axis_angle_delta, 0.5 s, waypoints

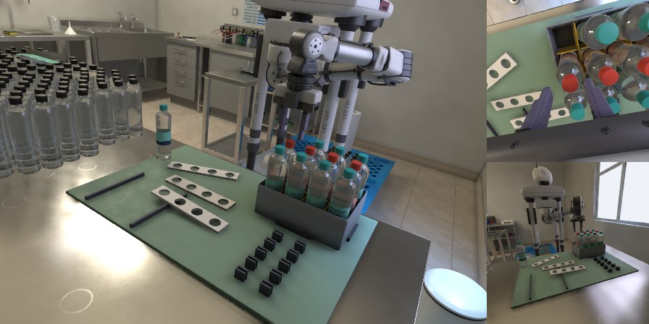R 547 197 230, 1 1 -100, -1 100 1, 47. Base. Camera 1297 517 513, -77 -47 -43, -56 82 11

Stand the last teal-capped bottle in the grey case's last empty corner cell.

position: 1.4 -17.8 2.7; rotation: -0.35 0.76 -0.55 0.1
base: 0.0 0.0 0.0
